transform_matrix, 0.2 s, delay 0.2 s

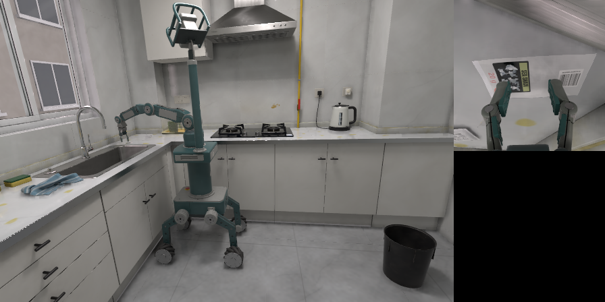R 715 -249 828, 10 -22 -97, 92 39 1, 40. Base. Camera -464 1622 1236, 15 -95 -26, -99 -14 -5
matrix: -0.378 0.921 0.099 0.715 0.895 0.390 -0.215 -0.249 -0.237 0.008 -0.971 0.828; gripper: 0.040
base: 0.000 0.000 0.000

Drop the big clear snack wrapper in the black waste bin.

matrix: -0.377 0.921 0.099 0.715 0.895 0.390 -0.215 -0.254 -0.237 0.007 -0.972 0.820
